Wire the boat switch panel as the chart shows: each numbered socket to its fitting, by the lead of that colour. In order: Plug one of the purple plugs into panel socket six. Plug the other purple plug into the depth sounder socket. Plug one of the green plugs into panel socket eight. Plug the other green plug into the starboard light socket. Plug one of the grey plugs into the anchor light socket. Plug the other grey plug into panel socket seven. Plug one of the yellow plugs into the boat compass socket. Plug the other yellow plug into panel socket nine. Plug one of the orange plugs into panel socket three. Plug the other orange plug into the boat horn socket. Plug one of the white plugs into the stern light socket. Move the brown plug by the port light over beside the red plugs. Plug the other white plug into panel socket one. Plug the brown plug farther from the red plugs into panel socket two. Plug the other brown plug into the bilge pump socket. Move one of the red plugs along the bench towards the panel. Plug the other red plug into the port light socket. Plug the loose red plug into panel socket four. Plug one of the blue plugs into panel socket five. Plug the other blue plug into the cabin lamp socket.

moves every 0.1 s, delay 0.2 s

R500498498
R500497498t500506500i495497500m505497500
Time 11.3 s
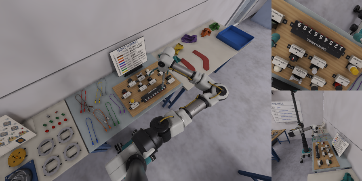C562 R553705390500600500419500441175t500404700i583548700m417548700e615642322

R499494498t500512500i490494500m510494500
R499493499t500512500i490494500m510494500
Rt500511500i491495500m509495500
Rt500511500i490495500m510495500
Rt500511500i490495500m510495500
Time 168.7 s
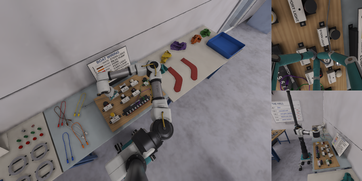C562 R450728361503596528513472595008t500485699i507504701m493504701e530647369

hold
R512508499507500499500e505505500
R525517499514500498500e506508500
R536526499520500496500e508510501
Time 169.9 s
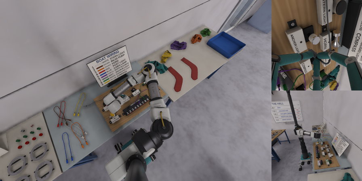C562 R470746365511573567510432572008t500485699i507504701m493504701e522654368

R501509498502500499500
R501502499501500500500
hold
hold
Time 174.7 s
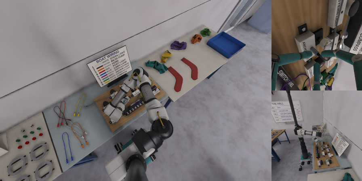C562 R472756361512566575510424565024t500482700i516509699m484509700e508659365

R491462499493507501500
R482459499488512503500e513466504
R470464498485515504500e504465500
R460472498484516505500e499475499
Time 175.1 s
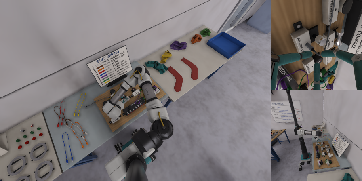C562 R470748361515569571513427568024t500482700i516509699m484509700e510655366

R453482496484516506500e494489498
R450489497484516507500
R451495496484516508500
R451496497484516508500
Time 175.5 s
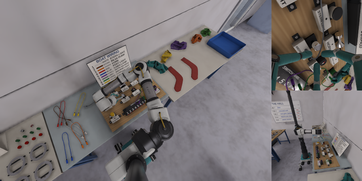C562 R458739359522582553530442576024t500482700i516509699m484509700e510645366

R452497496485516509500
R452498496486516510500
R452498496486516511500
R453498497487516512500
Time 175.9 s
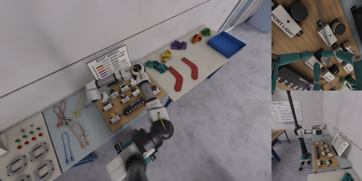C562 R441739357523592533550460577024t500482700i516509699m484509700e505648364

R453498497487516513500
R454498496488516513500
R453498496489516514500e490521495
R454499495489516514500
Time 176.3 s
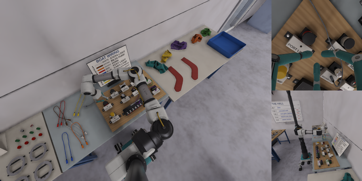C562 R425739355515598514568480571024t500482700i516509699m484509700e501652363

R454499496490516515500
R455500495490516515500
R455500495491516516500
R455502494492516516500
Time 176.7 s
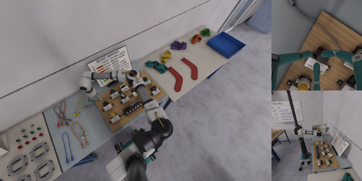C562 R408741353500600499582500558024t500482700i516509699m484509700e497660361

R455505494493516516500
R456510493494516517500
R459517494494517517500
R464524494495517518500
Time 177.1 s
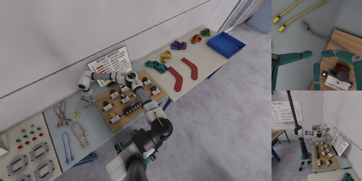C562 R391742351481598491589521540024t500482700i516509699m484509700e494666359

R474532495495516517500
R483538495497515517500
R492537497498512513500
R497531497499508510500
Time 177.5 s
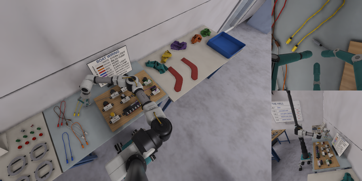C562 R379750349461592491589540521024t500482700i516509699m484509700e495675358

R499519498
R500510498500502502500
hold
hold
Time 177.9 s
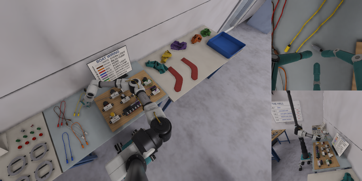C562 R377760349451587493586550512024t500482700i516509699m484509700e500684357

hold
hold
R497506499499497506500
R494514500498495511500
R493522501497494516500
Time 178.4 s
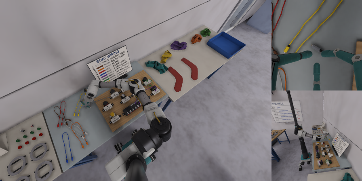C562 R376760349451587493586550511024t500482700i516509699m484509700e500684357

R492522502497494517500
R493524502498495515500
R493523501498496512500
R495521500499498508500
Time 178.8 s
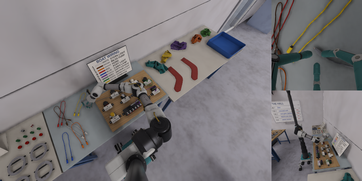C562 R373766349438577486575564515024t500482700i516509699m484509700e505693355

R496518499
R498511499
R499505498
hold
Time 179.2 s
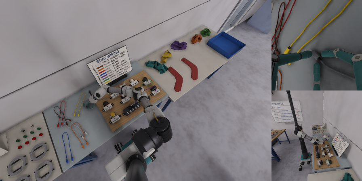C562 R371773349431571484569570516023t500482700i516508699m485508699e507703350

Ri501502501
Ri501503501m499504500
Ri501504501
Rt500505500i487495498m514496498
Rm514495498
Ri490497498m511496498
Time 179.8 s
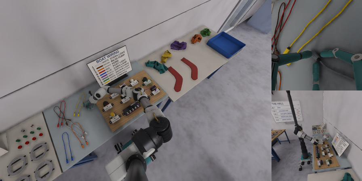C562 R370774350431571484569571516022t500482700i515507699m484507698e507704350

Ri493499499m506500499
Rt500503498
Rt500504498
hold
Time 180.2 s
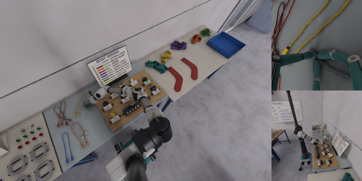C562 R371774349431571484569571516008t500486700i508503698m492503698e507704349

hold
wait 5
R500498498
R500496498
R500494499
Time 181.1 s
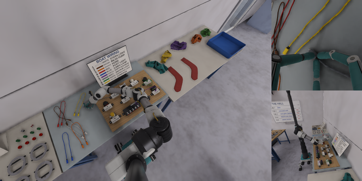C562 R371774349431571484569571516007t500488699i508503699m492504698e507704350

R499490499
R500486499t500498501
hold
R500492499
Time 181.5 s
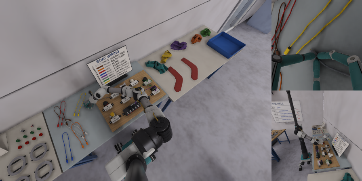C562 R371772349431571484569571516006t500489698i508504699m492504699e507703350

R500497499
hold
hold
R500487497500501499500
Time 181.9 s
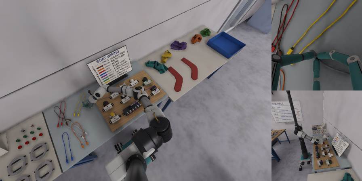C562 R371770349431571484569571516008t500487699i508504699m492504699e508702351

R500474496501502498500
R501457494501503497500
R502448491501503496500
R503444489502499494500
R504447487503493492500
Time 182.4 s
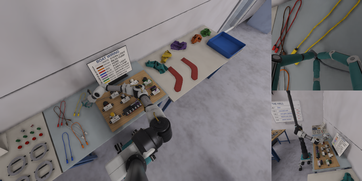C562 R371765349432572485570570515008t500487699i508504699m492504699e508697354

R505453486505486491500
R505457484505482490500
R506460483506480490500
R506461482506479489500
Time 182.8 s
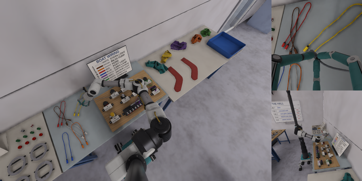C562 R373746345439577485574563521008t500487699i508504699m492504699e506685359

R507461481506479489500
R506461481506479489500
R506461481505479490500
R506462480505479490500
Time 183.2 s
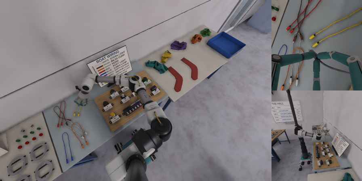C562 R376734339453585478574552543008t500487699i508504699m492504699e499674359

R507462480505479490500
R506465481506480490500
R504475486504486493500
R502487493
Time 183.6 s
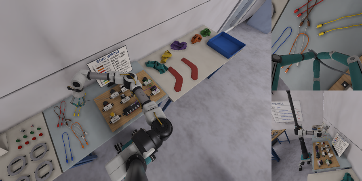C562 R379722333469591473566541563008t500487699i508504699m492504699e490664357

R501495497
hold
hold
hold
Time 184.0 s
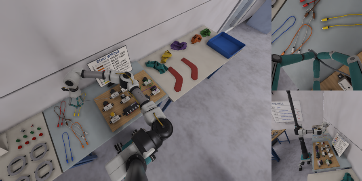C562 R381716330478594473560534572008t500487699i508504699m492504699e486659355

hold
B497502496
B487507485
B473514470
B460521457
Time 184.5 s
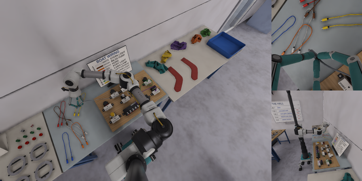C562 R381715330478594473560534572008t500487699i508504699m492504699e486659355

B452526448
B449528445
B451527447
B459522455
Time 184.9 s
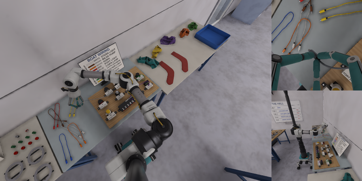C562 R380715329478594473560535572008t500487699i508504699m492504699e483658353

B471515468
B485506484
hold
R502500503
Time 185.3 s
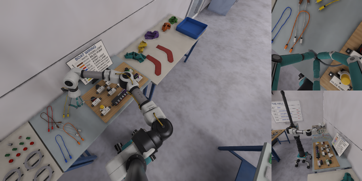C562 R381715331478594474560534573008t500487699i508504699m492504699e485659357

hold
hold
hold
hold
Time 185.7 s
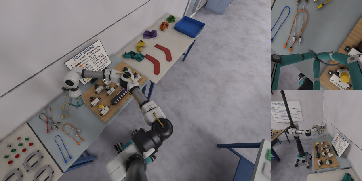C562 R382716330478594473560535572008t500487699i508504699m492504699e486659355

hold
hold
hold
hold
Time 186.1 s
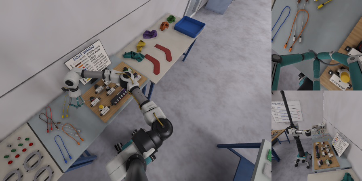C562 R381715330478594473560534572008t500487699i508504699m492504699e485659355

hold
hold
hold
R509504508504494499500
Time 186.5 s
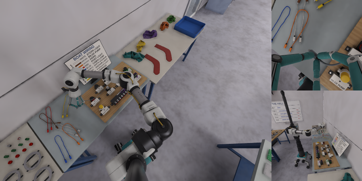C562 R381715330478594473560534572008t500487699i508504699m492504699e485659355

R517508517508487497500
R525512525511482496500
R527513526512480495500
R527514527513479495500
R527514526513479495500
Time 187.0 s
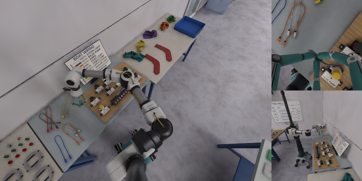C562 R386718335483596478552528581008t500487699i508504699m492504699e487658356

R528514527513480495500
R528513526513480495500
R528513526513480495500
R528513526513479496500
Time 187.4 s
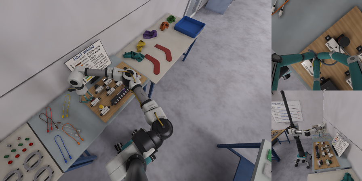C562 R396723346492599489531513594008t500487699i508504699m492504699e491656358

R529513526513479496500
R532512527513480497500
R534510528514481499500
R537509529514481501500
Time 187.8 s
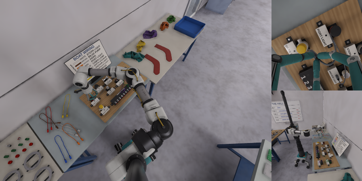C562 R406728356498600503508497600008t500487699i508504699m492504699e497654361

R539507529515481502500
R541507529515481503500
R541506529515481503500
R541506530515481504500
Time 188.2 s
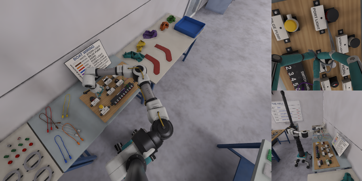C562 R418732367495598519485480597008t500487699i508504699m492504699e510652366

R542506529515481504500
R544507528514482504500
R551508527514482505500
R557509528513482507500
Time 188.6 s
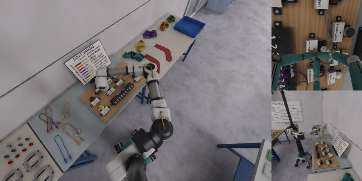C562 R429734378486594532468465588008t500487699i508504699m492504699e529652369

R564510527512482508500
R567510525512482509500
R566513522512482509500
R561518520512482509500
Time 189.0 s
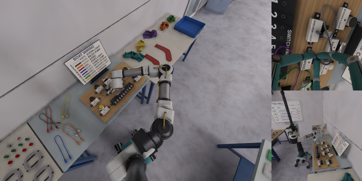C562 R448737390469585543452447570008t500487699i508504699m492504699e556653367

R549527514509485507500
R537535509506489504500e539506476
R522536503503493502500e516504489
R511531500502495500500e505506496
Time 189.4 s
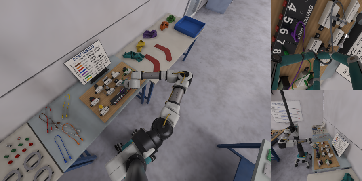C562 R465741397454576545446435554008t500487699i508504699m492504699e584657354

R504519498501497500500e501504499
hold
hold
hold
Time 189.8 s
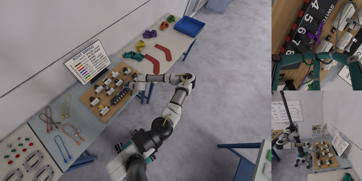C562 R472753398448573544443432546008t500487699i508504699m492504699e588659352

hold
R502503496500500502500
R503507494501500504500
R504509493
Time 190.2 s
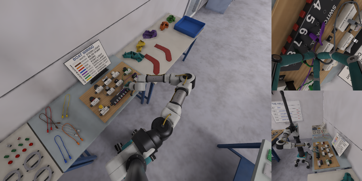C562 R473754399447573544443432546008t500487699i508504699m492504699e588659352

R502508495
R500506497
R499506499
R500505499
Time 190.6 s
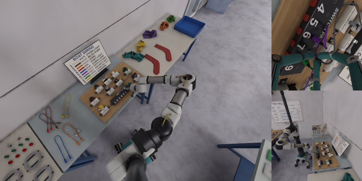C562 R474757397445571544446429545008t500487699i508504699m492504699e589660351

R501505498
hold
hold
R500502498
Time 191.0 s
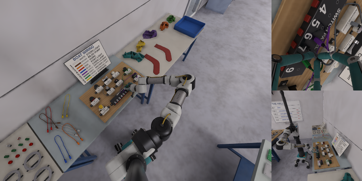C562 R474759398445570544446429545008t500487699i508505699m492505699e589661352

hold
hold
R501504498
R501506497
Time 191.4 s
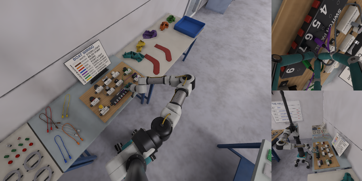C562 R474759398445570544446429545009t500487699i508506699m492506699e589661352

R502509497
R502512497
R503514497
R504516496
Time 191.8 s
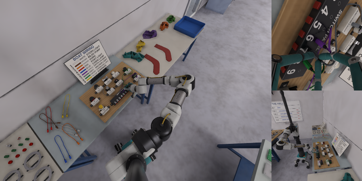C562 R474760397444570545446429545011t500487699i508508699m492509699e589661352

hold
hold
hold
hold
